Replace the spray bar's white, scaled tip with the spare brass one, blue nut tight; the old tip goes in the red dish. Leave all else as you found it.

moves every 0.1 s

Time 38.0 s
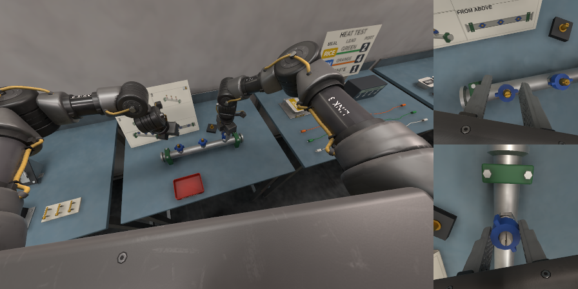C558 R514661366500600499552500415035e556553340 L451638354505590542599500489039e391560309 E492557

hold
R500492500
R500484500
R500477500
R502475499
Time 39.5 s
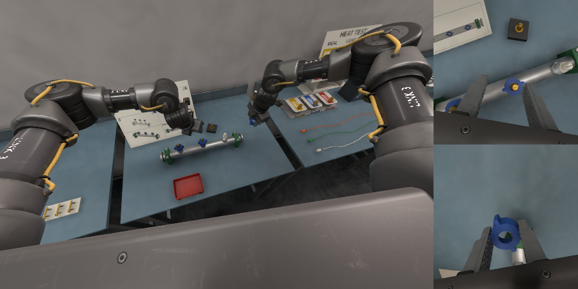C558 R553643378500597526542523412035e597542335 L480637360513589544596500471050e412562318 E492557

R541496512509504501500 L553499510502510499500
R534497510507503501500 L553499510502509499500e542499507
R527498508505502500500 L553500510503509499500e543499505
R519498506504502500500 L549502511503509499500
R510499503 L537513507502507500500
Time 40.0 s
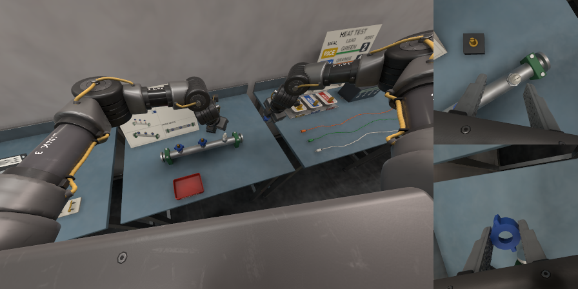C558 R570642383501593537537534414035e611543329 L508638365522587544589500455053e434563321 E492557

L523522505501504500503
R499499500 L510523502501502499500
L501518501
L498509500
L499503499500500500500
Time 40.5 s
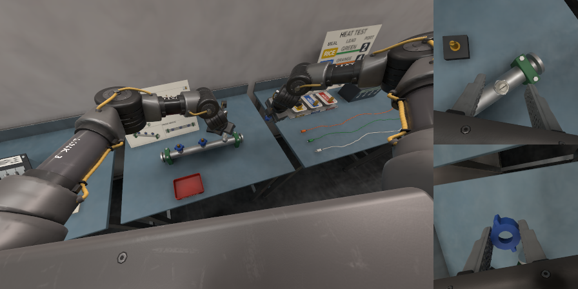C558 R571641383501593538537535414035e613543328 L515647367524587544588500452056e441569320 E492557

hold
hold
hold
hold
hold
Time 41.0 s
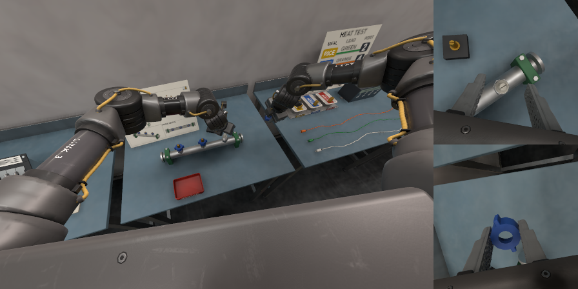C558 R571641383501593538537535414035e613543328 L515647367524587544588500452056e441569320 E492557

hold
L499507500500500500496
L499514501500500500484
L499517501
L499517500500500500475
